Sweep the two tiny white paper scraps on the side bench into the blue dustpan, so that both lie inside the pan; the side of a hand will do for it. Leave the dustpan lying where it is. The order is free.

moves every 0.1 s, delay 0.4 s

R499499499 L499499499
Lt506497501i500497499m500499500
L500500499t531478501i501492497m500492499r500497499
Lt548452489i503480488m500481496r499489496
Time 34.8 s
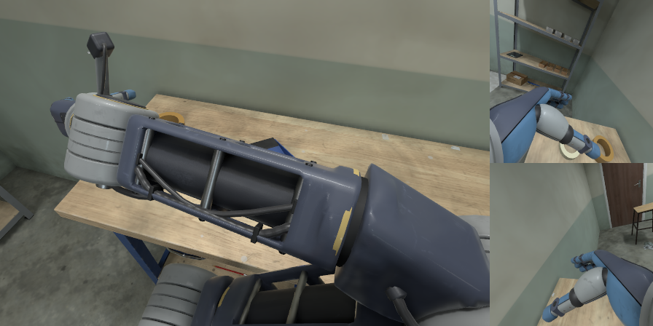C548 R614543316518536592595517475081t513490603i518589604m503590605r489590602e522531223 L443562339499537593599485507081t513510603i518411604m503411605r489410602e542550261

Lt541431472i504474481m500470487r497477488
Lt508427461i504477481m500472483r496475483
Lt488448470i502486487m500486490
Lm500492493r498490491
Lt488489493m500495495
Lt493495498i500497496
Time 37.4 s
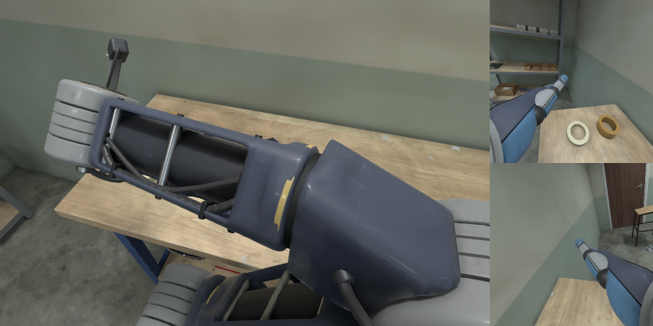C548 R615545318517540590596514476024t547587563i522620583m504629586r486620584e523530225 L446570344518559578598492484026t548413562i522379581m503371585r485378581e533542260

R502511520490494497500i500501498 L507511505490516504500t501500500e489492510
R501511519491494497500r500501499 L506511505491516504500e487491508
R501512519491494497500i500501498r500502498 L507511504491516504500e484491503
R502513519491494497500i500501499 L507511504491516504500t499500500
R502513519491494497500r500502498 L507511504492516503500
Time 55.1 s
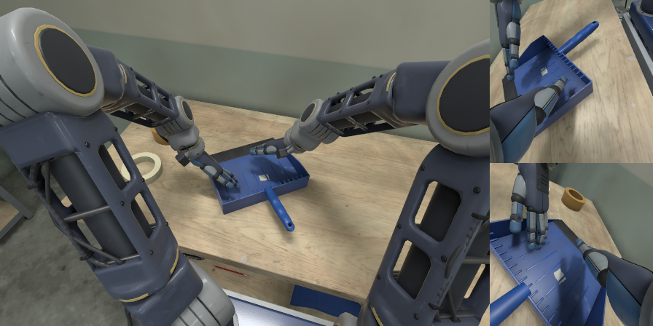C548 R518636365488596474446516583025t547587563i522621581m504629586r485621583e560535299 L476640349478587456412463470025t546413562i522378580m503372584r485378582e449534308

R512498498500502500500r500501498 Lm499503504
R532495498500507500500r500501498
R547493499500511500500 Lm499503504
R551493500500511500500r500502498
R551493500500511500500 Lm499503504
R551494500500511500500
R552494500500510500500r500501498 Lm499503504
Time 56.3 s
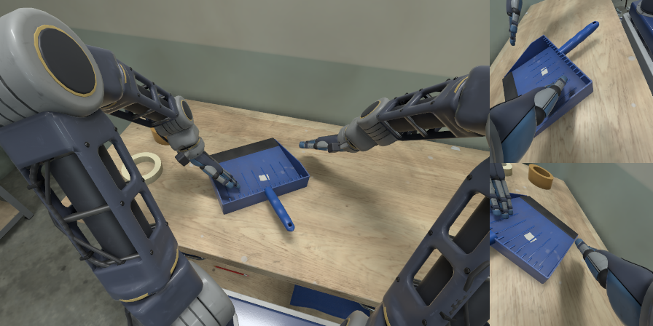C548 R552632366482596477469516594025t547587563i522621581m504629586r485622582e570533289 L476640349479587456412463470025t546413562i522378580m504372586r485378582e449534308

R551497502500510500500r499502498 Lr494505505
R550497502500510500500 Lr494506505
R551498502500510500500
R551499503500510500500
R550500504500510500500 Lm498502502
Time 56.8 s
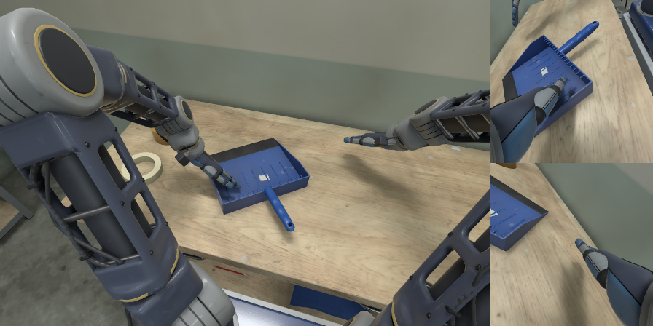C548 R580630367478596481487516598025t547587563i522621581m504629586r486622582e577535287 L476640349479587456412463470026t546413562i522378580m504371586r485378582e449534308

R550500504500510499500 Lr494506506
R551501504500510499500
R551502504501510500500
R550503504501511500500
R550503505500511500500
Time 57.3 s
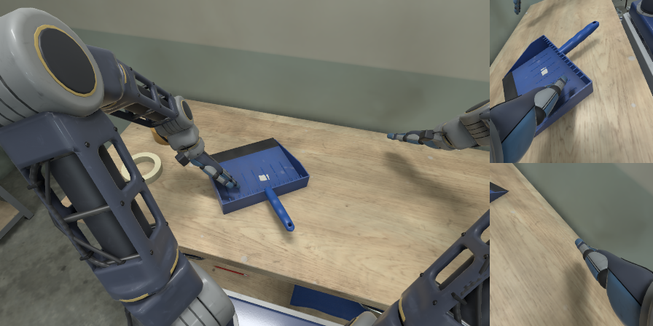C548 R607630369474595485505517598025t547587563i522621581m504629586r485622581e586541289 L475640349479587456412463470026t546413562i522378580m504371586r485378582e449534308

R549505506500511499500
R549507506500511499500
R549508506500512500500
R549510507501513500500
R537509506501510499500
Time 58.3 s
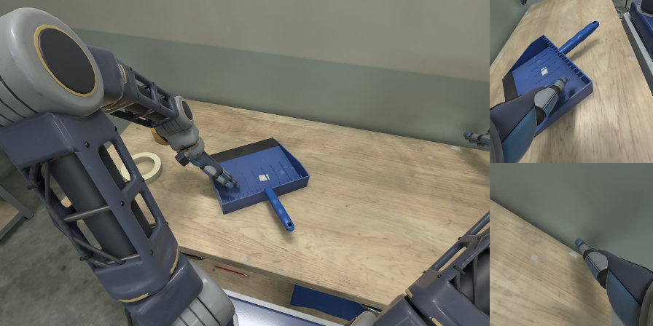C548 R660637376471596497544517588025t547587563i522621581m504629586r485622581e606567301 L475640349479587456412463470026t546413562i522378580m504371586r485378582e448534308

R493524511503500502500
R494525508502500502500
R496517502
R489510502
R479504504m500499501r500499500
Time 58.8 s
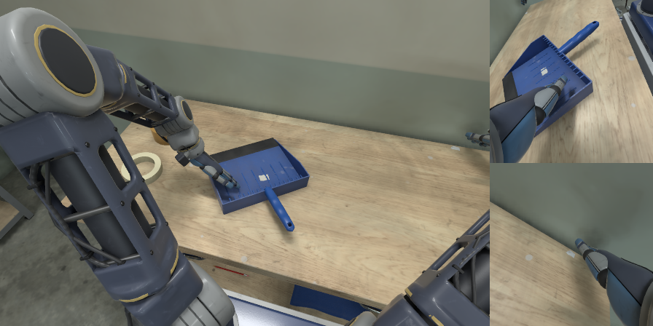C548 R660639378471596498545516588025t547587563i522621581m504629586r485622581e607569302 L475640349478587456412463470026t546413562i522378580m504371586r485378582e449534308

R473503502499502501500m500499501 Lm498502502
R473502497499505502500m500498502
R473502497499510502500
R472502501499515502500
R472501503499518502500m500497503r500498502
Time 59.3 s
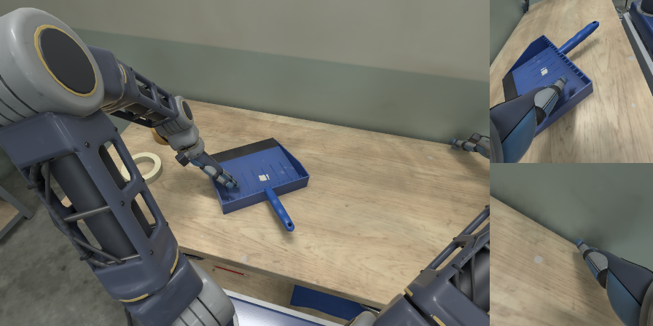C548 R655647381470595501546514588026t547587563i522621581m504631584r485624580e607570303 L475640349478587456412463470026t546413562i522378580m504371586r485378582e449534308

R473501505498519502500r500498501
R474502507498519502500m499497503r500498502
R474502508498518502500m499497503r499498500
R475502509499518502500r499497501
R475502511499519502500m499498503r498498500
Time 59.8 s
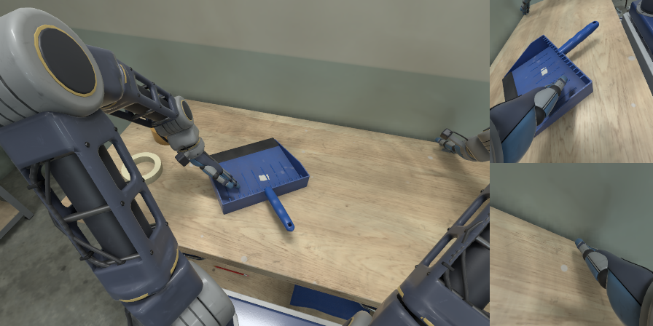C548 R642647382470595508564513576026t547587563i522621581m504630584r486623580e596558304 L475640349478587456412463470026t546413562i522378580m504371585r485378582e449534308

R474502512499519503500r499495503 Lr495506506
R472501513499518503500m499497504r499497502
R464501514499513502500m500495506
R455501514499508502500m500494506r499498503
R450501513m500494507
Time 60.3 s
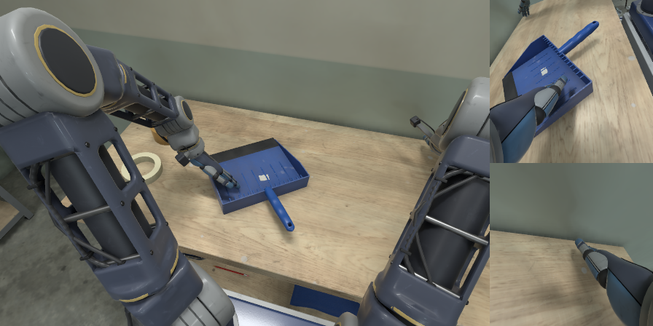C548 R630647388474595518586514550026t547587563i522621581m504630583r485623579e576553315 L475640349478587456412463470026t546413562i522378580m504371585r485378582e449534308

R448501513r500498504 Lr495507506
R448502513m499495506
R448502512500500503500 Lm497502503
R447502512r500497504
R446502512 Lr495507507
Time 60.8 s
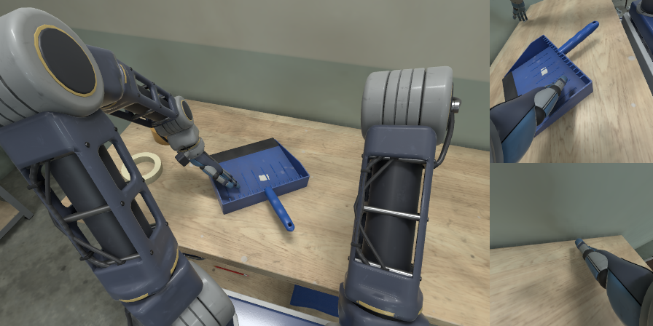C548 R613646395477595523594515531026t547587563i522621581m504630584r484622580e552554324 L475640349478587456412463470026t546413562i522378580m504371585r485378582e449534308

R446502512r500496504 Lm497502502
R447502512499500503500r500496504
R447502512r501496505
R447502512499499503500m499495505 Lm498501501
R447502513r500496505
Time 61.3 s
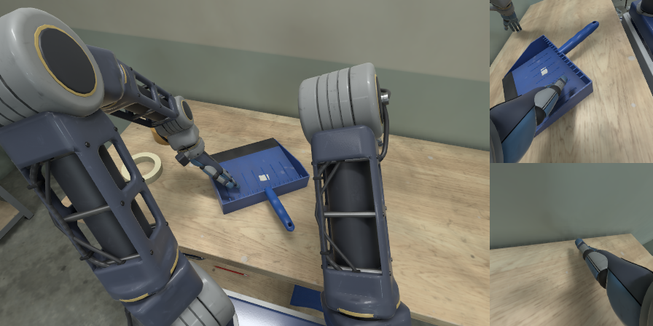C548 R583646403476594523594516531026t547587563i522621581m504629585r485622580e532555325 L476640349478587456412463470026t546413562i522378580m504371586r485378581e449534308

R451502512500500503500r500497504
R468502506m499495505r499497504
R487502501
hold
Rr499495505 Lm498501501
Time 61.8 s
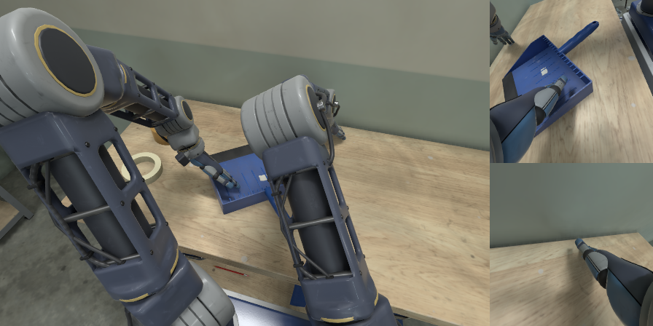C548 R556646410476594522594517531025t547587563i522621581m504629586r486622582e513561323 L476640349478587456412463470026t546413562i522378580m504371586r485378582e449534308

hold
R491502501m499496504 Lm498502501
R474502507499500504500r499497503
R459502512499499505500 Lm498503502
R453501514500499505500
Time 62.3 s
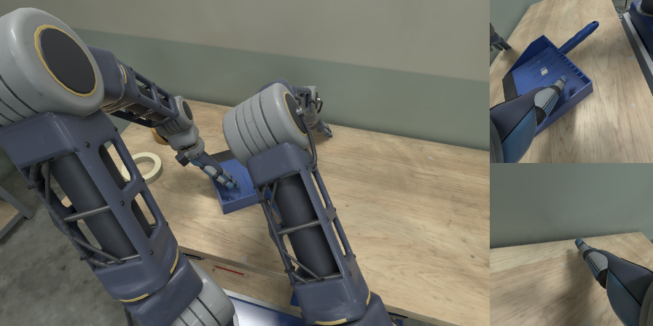C548 R549646412475594523594517531025t547587563i522621581m504628586r485622582e509563323 L476640349478587456412463470026t546413562i522378580m504371585r485378582e449534308

R452501514500500505500
R453501514500499505500m499495505 Lm498503503
R454501513500497505500
R455501511500495504500e491513502 Lr495507507
R456502509499493504500m500496505r500496504e493512501
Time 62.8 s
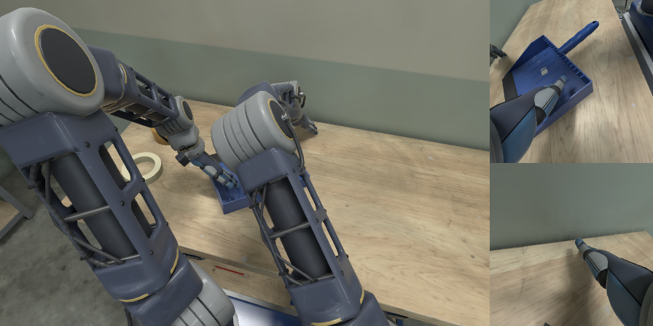C548 R535645416473594523593519532025t547587563i522621581m503629586r485622581e503567323 L476640349478587456412463470026t546413562i522378580m504371585r485378582e449534308

R459501507499492505500e496509503 Lm498503504
R465502506500493504500e498508503
R468502505500493503500e499507503
R473503502499491503500r500496504e501504503
R480503497499486503500m499496504 Lm498503504
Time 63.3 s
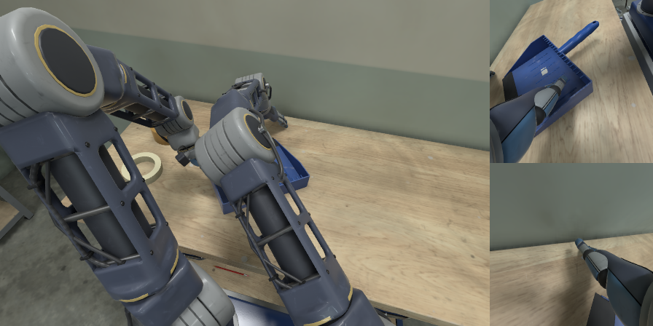C548 R511644423468593521590522537025t547587563i522621581m503628586r485622582e497574323 L476640349478587456412463470025t546413562i522378580m504372585r485378582e449534308

R487503493499483503500r500496505
R491503491499481503500r499497504
R494503489499481503500 Lm498503503
R496503488498481502500m500496504
R497503488498480502500r500495505
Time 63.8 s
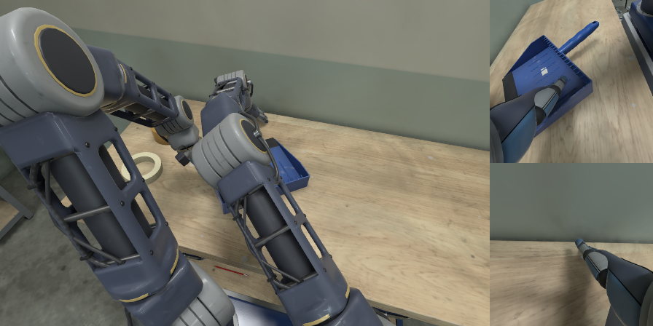C548 R497644425464592515582523552025t547587563i522621581m504629586r485621582e496576323 L476640349479587456412463470026t546413562i522378580m504371586r485378582e449534308

R498503487498480502500
R498503487498481502500r501496504
R498503487497481502500r501496504 Lm498502503
R500503486497481502500
R501503486498480502500
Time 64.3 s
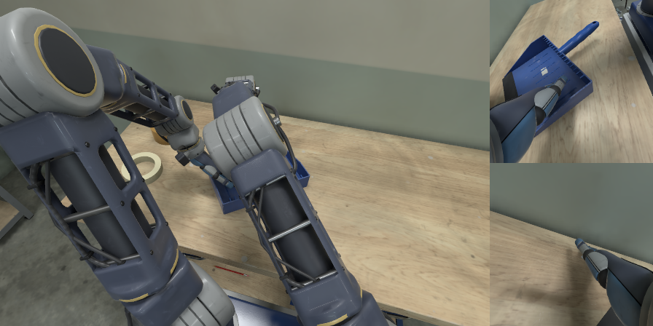C548 R495644421462592503563523574025t547587563i522621581m503629586r484622581e502566322 L476640349479587456412463470026t546413562i522378580m504371586r485378582e449534308

R502504486499480501500 Lm498502502
R502504486499481500500
R503504486498481500500
R504504486498481500500 Lm498501501
R506504486499481500500r500496505
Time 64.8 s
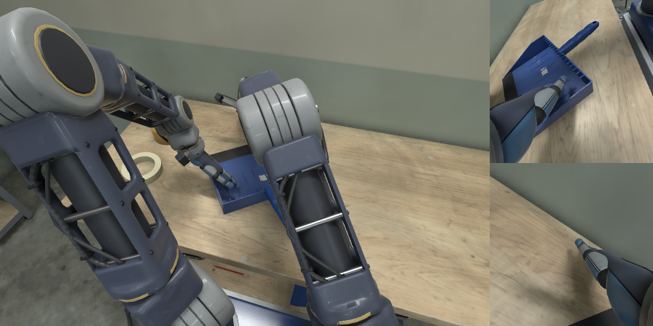C548 R495644414464593489531523592025t547587563i522621581m504629586r486621582e514559322 L476640349479587456412463470026t546413562i522378580m504371586r485378582e449534308

R506504487499481501500
R507504488499481501500r499496504
R508504488499480500500r499497503
R509504488499480500500 Lr495508506
R510504489499481500500r500497504
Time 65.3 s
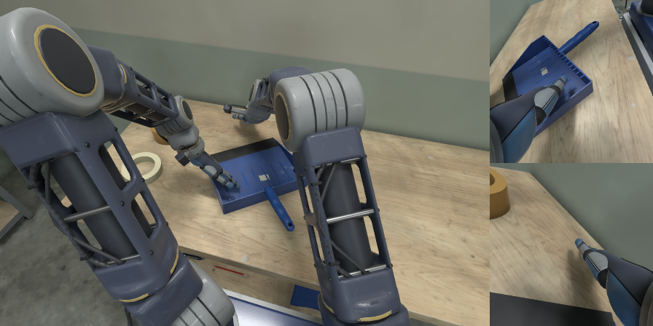C548 R498645408472594480498520598025t547587563i522621581m504629586r486621582e526555323 L476640349479587456412463470026t546413562i522378580m504371586r485378582e449534308

R511504488499481500500e517504504
R512505486500482499500r500497503e517502502 Lm498502501r494506506
R510505486500486500500r500497504e516501501 Lr494505506
R506504490499492500500r500497503e509502501 Lr494506506
Lr495509508
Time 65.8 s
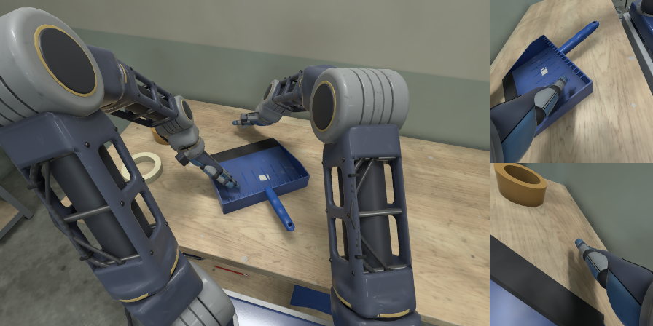C548 R503645403480595475465518592025t547587563i522621581m504628586r485622582e539555325 L476640349478587456412463470026t546413562i522378580m504371586r485379581e449534308

Rr500497503 Lm498501501r495508508
Rm500496505 Lr495509508
R501502492497499498500r500496504 Lr495509508
R502502482498499495500m500496505 Lr495508508
R504501464498500494500
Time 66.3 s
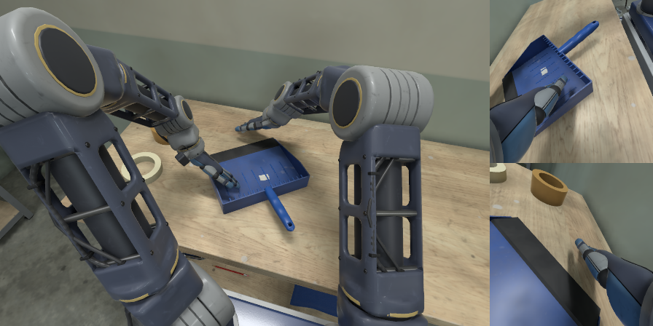C548 R507646400486596474448515584025t547587563i522621581m504629585r485622582e546554325 L476640349478587456412463470026t546413562i522378580m504371585r485378581e449534308

R509498437498500496500m499496504 Lr495509509
R512496419m499497504 Lr494508508
R511498429498500501500m499497504
R508502449497500503500 Lm499501502
R506504465m500495506r500497503 Lm499501502
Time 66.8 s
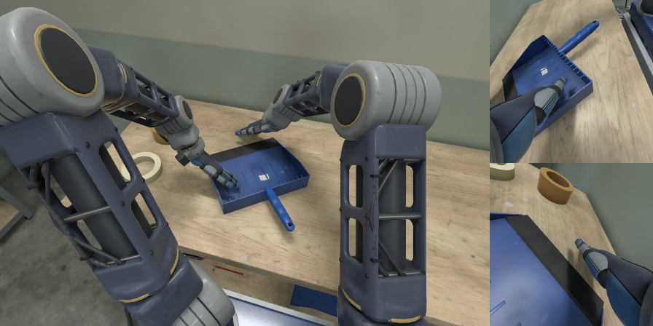C548 R508646392490596475448517584026t547587563i522621581m504630585r485621582e545549320 L476640349478587456412463470026t546413562i522378580m503371585r485378582e449534307

R504502475497499501500r500499501
R501487492m500496504 Lm499503503
R499469508m500496505
R498471511m500501499r500501500 Lr494509507
R499487505r500502499 Lm499503504
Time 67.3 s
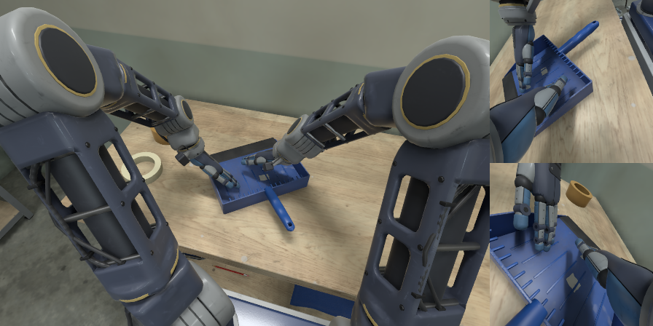C548 R512645362488596474448516584025t547587563i522621581m504629586r485621583e555537303 L475640349478587456412463470026t546413562i522378580m503371585r485378582e449534308

Rm500503497 Lr494508506
R500499499m500502497r500500499 Lm500502503r494508507
Rm500502497 Lr494507507
R500498499m500502498r500500499 L498503497
R500487497r500499500 L499490496m499501502
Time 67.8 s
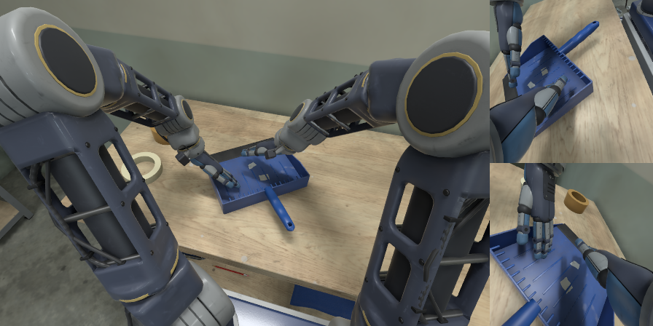C548 R512635363488595472448518583024t547587563i522621581m504627589r485622583e551533298 L476640349478587456412463470026t546413562i522378580m503371586r485379582e449534308

R501472495m500502497r500502497 L499472496
R503464489m500502497 L500460495m500501500r500501501
R504465484 L500458494r504495495
R506471477m500501498 L500459492m501500500r505494494
R507476472 L500460489m501497496
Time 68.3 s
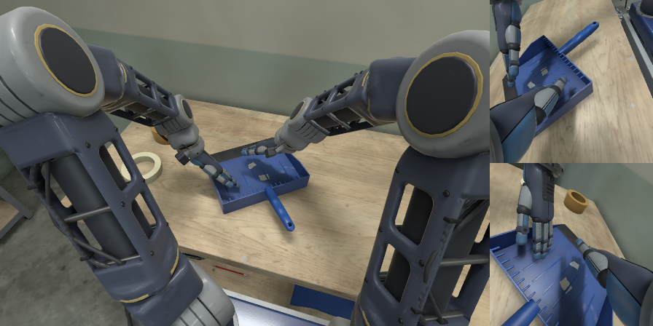C548 R512633363488595472448518583025t547587563i522621581m504628587r486619586e551532296 L475638349478587455413462470025t546413562i522378580m503372587r481382586e450533306

R509483468m500502497 L501464483m500496495r502498498
R509490466m500502497 L501470476
R506495476 L501482481
R502498490 L500493491
L500499498m500501500
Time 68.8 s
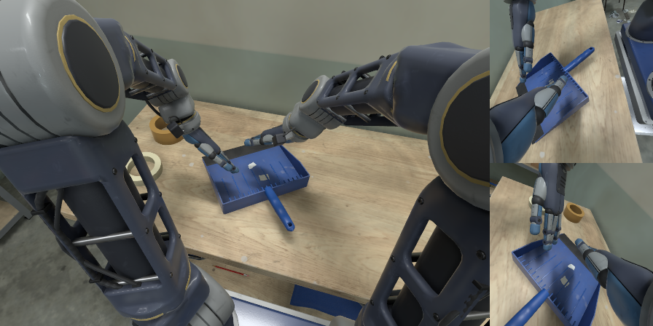C548 R515617353488595472448518583024t547587563i522621581m504627588r486619585e547525278 L475616345476585454414459470024t546413562i522378580m504375590r484380583e464525292

Lm500498497
Lm500497496
hold
hold
hold
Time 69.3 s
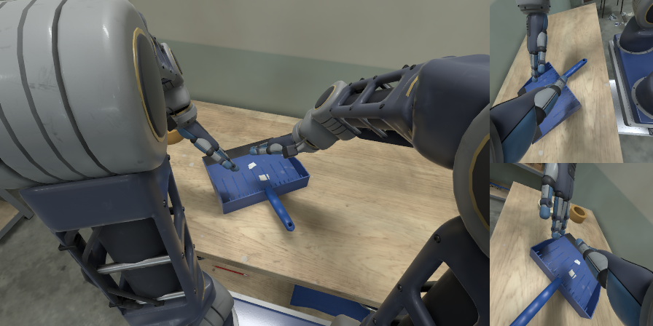C548 R518614344488595472448518583024t547587563i522621581m504626589r486619585e544523268 L476608339476585454414459470024t546413562i522378580m504374590r485379582e475523284

hold
hold
hold
hold
hold
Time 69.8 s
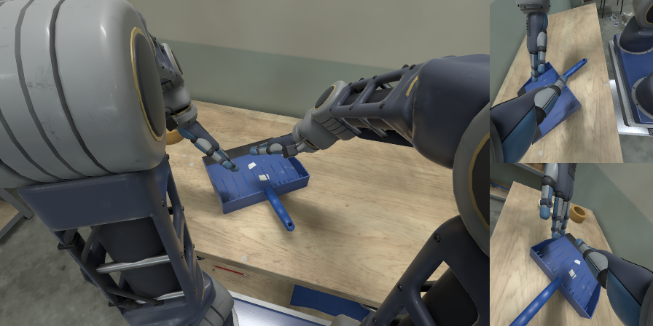C548 R518614344488595472448518583024t547587563i522621581m504626589r486619585e544523268 L476608339476585453414459470024t546413562i522378580m504374589r485379582e475523284

hold
hold
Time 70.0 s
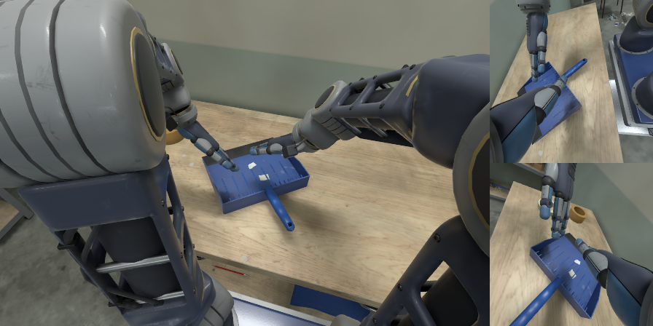C548 R518614344488595472448518583024t547587563i522621581m504626589r486619585e544523268 L476608339476585453414459470024t546413562i522378580m504374589r485379582e475523284

hold
hold
hold
Lm500501500
Lm500497496
hold
hold
Lm500497496
hold
Lm500501500
Lm500497497
hold
hold
Lm500500499
Lm500500499
Lm500500499
Lm500497496
Lm500497496
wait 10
Lm500501500
Lm500497496
hold
hold
Lm500497496
hold
Lm500501500
Lm500497497
hold
hold
Lm500500499
Lm500500499
Lm500500499
Lm500501500
Lm500497496
hold
hold
hold
hold
hold
hold
hold
hold
Lm500501500
Lm500497496
hold
hold
Lm500497496
hold
Lm500501500
Lm500497497
hold
hold
Lm500500499
Lm500500499
Lm500500499
Lm500497496
Lm500497496
hold
hold
hold
hold
hold
hold
hold
hold
hold
Lm500501500
Lm500497496
hold
hold
Lm500497496
hold
Lm500501500
Lm500497497
hold
hold
Lm500500499
Lm500500499
Lm500500499
Lm500497496
Lm500497496
hold
hold
hold
hold
hold
hold
hold
hold
hold
Lm500501500
Lm500497496
hold
hold
Lm500497496
hold
Lm500501500
Lm500497497
hold
hold
Lm500500499
Lm500500499
Lm500500499
Lm500497496
Lm500497496
hold
hold
hold
hold
hold
hold
hold
hold
Lm500501500
Lm500497496
hold
hold
Lm500497496
hold
Lm500501500
Lm500497497
hold
hold
Lm500500499
Lm500500499
Lm500500499
Lm500497496
Lm500497496
done
